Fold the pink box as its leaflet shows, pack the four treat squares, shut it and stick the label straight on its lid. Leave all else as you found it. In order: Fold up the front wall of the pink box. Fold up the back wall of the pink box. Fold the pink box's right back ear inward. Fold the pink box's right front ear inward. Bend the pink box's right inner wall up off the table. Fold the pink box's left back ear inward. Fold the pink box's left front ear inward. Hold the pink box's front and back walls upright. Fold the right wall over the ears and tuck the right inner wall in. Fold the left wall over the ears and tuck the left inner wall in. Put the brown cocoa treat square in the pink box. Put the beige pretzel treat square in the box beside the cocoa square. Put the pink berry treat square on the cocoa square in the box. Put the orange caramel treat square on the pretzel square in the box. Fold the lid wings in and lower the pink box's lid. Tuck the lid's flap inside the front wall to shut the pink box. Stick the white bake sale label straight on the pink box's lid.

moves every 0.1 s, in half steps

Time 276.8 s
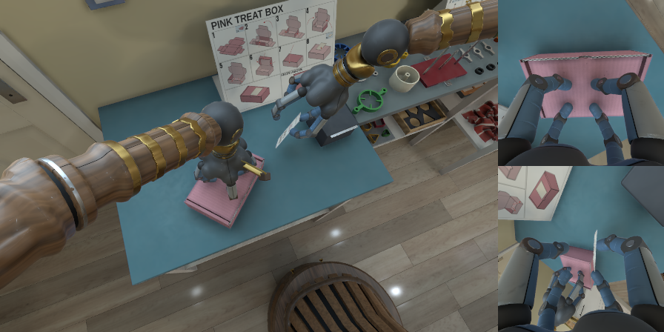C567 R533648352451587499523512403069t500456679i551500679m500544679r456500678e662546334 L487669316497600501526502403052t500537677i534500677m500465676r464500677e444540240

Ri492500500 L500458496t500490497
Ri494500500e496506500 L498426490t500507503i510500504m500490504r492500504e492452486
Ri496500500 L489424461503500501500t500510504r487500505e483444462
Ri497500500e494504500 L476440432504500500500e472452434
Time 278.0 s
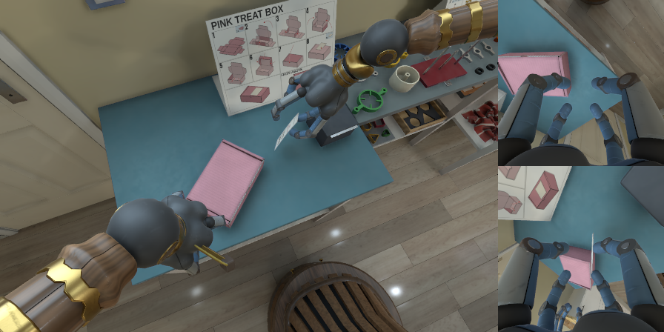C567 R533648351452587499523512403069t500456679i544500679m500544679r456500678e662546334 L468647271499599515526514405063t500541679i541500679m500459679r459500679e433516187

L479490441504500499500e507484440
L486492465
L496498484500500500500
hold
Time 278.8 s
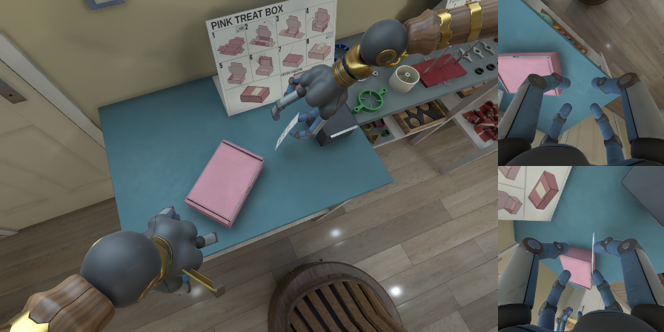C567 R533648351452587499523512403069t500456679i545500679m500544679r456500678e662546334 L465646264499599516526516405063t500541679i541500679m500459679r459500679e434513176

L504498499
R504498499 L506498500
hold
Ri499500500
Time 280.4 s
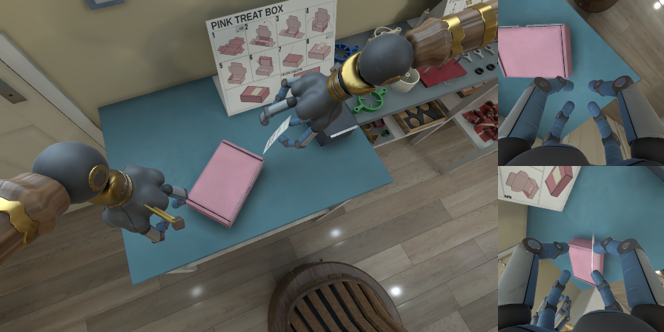C567 R523638340450585513517525405069t500456679i545500678m500544679r456500678e656537335 L450646289511599505529502404045t500532679i531500679m500468679r466500679e432519195

R454478453521508505500 L484506596487500488500t500495500i495500500m500505500r505500500e506558603
R450486455524510506500 L501508596487500488500t500495500i495500500m500505500r505500500e514558613
R448494456524510506500 L520512595487500488500t500495500i495500500m500505500r505500500e522558612
R446496454524510506500i500499501 L532512593487502488500m500504500r505500500
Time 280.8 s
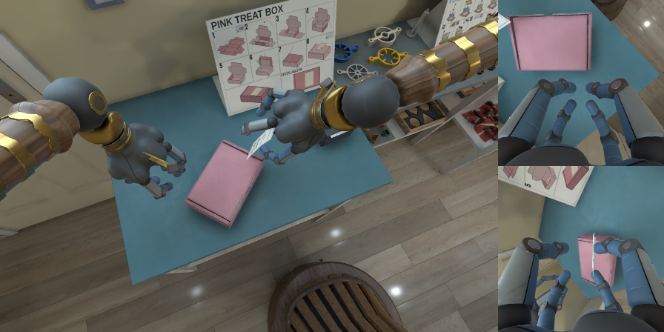C567 R511636332448580531509541409069t500456679i545501678m500544679r456500678e645541334 L452649310521598494528488405033t500526679i526500679m500473679r472500679e435530217

R444500455524512506500 L537514591487502488500t500495498i492500497m500507497r507500497
R444500455526512507500 L537514591489500489500t500499500i499500500m500501500r502500500e549554614
R446506454526510507500i499500500 L536514582490500491500i501500500
R448512454526510507500i499500500 L532510571490500491500i503500501
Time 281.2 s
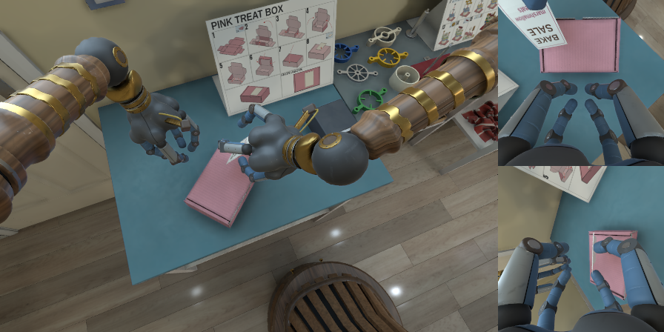C567 R498636323448570549500557418069t500456679i545500679m500544679r456500678e627549330 L460652328530594485525476406029t500524679i524500678m500476679r475500679e445542240

R450518455526512507500 L524508551493500494500
R453522456526512505500 L515504528497500497500
R461522461523510504500e415534453 L508500510
R471518468519508504500 L504498500
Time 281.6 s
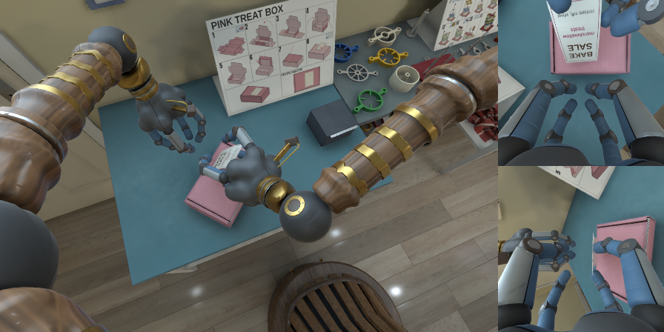C567 R488640315450558564491571430069t500456679i545500679m500544679r456500679e608558320 L462653334533593482524473407030t500524679i524500679m500475679r475500679e451548250

R481512479514506503500
R491506488
R499502496503502501500
R502500499503500501500
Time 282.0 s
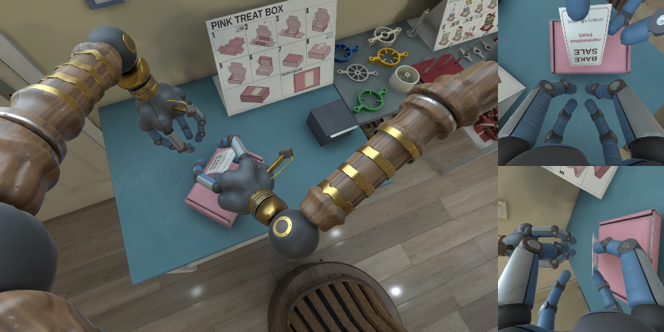C567 R486642314451554568489574434069t500456679i545500679m500544679r456500679e601561316 L462653334533593482524473407030t500524679i524500679m500475679r475500679e451547250

hold
hold
hold
hold
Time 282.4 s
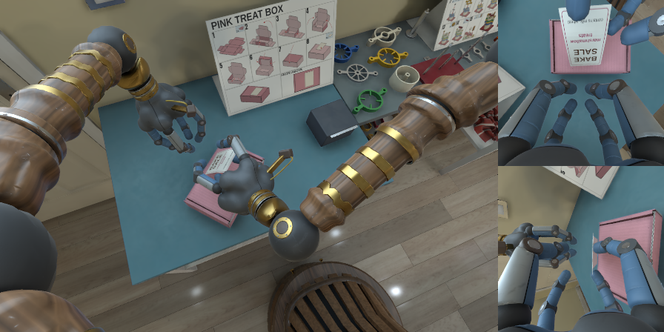C567 R486642313451554569489574434069t500456679i545500679m500544679r456500679e601561316 L462653334533593482524473407030t500524679i524500679m500475679r475500679e451547250

Ri500501500
R504500499501500502500
R505506496502502506500
R509514495506502510500
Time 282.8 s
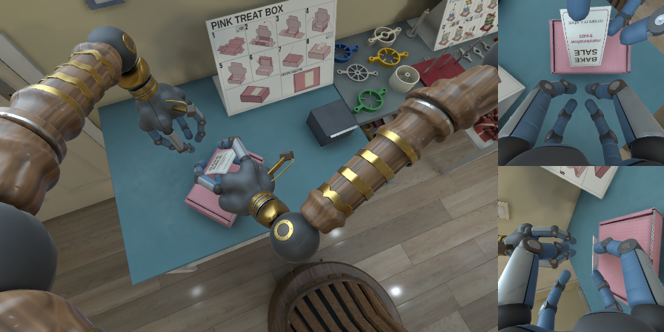C567 R486643313450552570486575435069t500456679i545501679m500544679r456500679e601563316 L462653334533593482524473407030t500524679i524500679m500475679r475500679e451547250

R510520494510504515500
R512522493511504517500i500499500
R513526490511504517500
R515526494510504513500 L509500496
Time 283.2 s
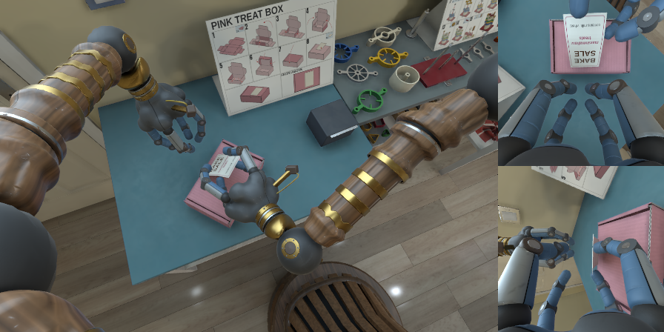C567 R488648312447540575476577441069t500456679i545500679m500544679r456500679e601570313 L462653334533593482525473407030t500524679i524500679m500475679r475500679e451547250

R514524492507502506500 L516502492
R514522492 L526506484e499500498
R514522492499500498500 L538512477
R512518493 L549516472
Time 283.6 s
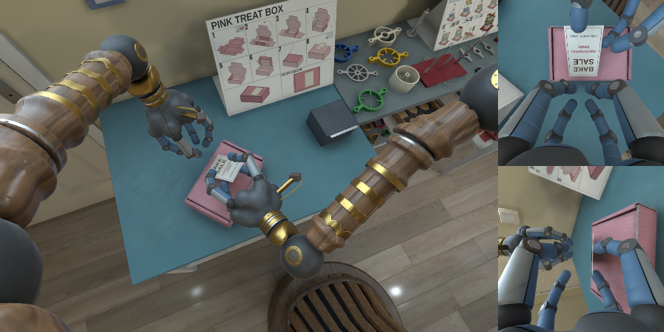C567 R491653311447538576475578443069t500456679i545500679m500544679r456500679e601575311 L468656331533593482525474407030t500524679i524500679m500475679r475500679e450546248

R512518493499500496500 L551518472
R511518496499500496500 L549518472
R511518496499500496500e497504497 L547522473e499510496
R511516496499500496500e495502498 L541522478e500510500
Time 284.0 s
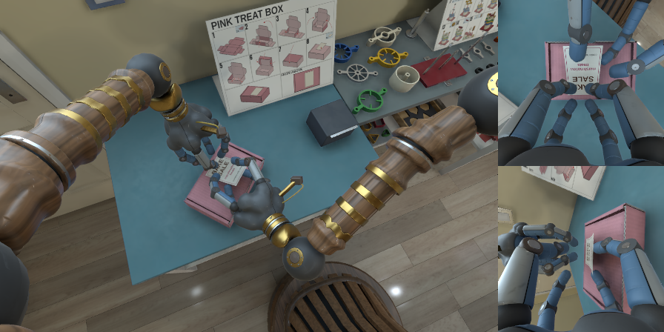C567 R493658310448541575477578442069t500456679i545500679m500544679r456500679e602576311 L479661325532593482525474407030t500524679i524500679m500475679r475500679e448547245

R509510495 L528516485e503512501
R507506495497500499500 L518508491e503512503
L509502495e504510505
Le504508505
